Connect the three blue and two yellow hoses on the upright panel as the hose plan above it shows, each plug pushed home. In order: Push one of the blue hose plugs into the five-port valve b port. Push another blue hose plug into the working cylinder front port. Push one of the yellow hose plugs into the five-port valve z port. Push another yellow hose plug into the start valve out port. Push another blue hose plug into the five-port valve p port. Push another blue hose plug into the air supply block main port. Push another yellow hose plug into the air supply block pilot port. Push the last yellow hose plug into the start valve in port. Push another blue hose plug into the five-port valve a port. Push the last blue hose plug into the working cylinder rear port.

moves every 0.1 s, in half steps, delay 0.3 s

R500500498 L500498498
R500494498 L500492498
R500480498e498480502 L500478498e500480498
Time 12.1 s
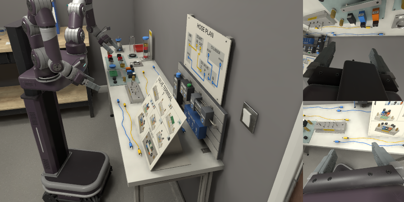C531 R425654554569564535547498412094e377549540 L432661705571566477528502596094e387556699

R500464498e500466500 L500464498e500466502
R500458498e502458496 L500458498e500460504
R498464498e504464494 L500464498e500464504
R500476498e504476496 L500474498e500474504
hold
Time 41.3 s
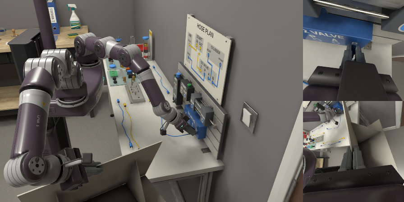C531 R463633382548562562539548422007e426571409 L551692500569571516523501403013e475601521

L499496504
L493496503
hold
L493498503
hold
hold
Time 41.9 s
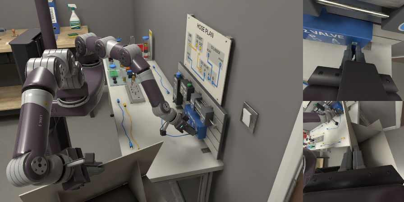C531 R464634382548562562539549422007e426571410 L551692500570569517523500403013e475600521

L495498503500500500514
L499498504
hold
hold
hold
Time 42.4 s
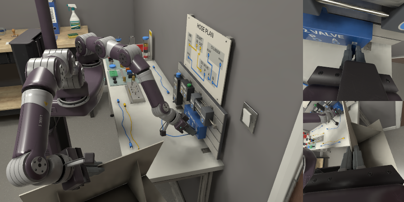C531 R464633382548562562539549422007e426571409 L551692500571569517523500403013e475600521

hold
hold
L480482498
L462466495500498500500
L443458500500492500500
L431462510500482500500
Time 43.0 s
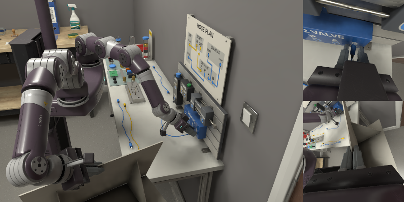C531 R464634382548562562539549422007e426571409 L550692500571569517523500403027e475601521

L427472533500470500500
L430484558502462500500
L442492581502456502500
L456496596500452502500
L464498605500452500500
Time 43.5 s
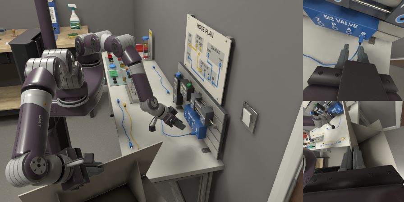C531 R464634382548562562539549422007e426571409 L534683503568568527538500407027e468588517

L468498608502454500500
L467500612502454500500
L468504610502454500500
L470506610502454500500
L470510606502456500500
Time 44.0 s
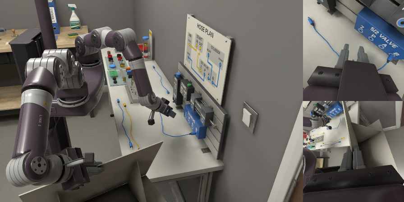C531 R464633382548562562539549422007e426571409 L524683528551569552571500430027e470582521

L470516606500456500500
L473520605500456500500
L475524601502456500500
L476524595502458500500
L480518574500468500500
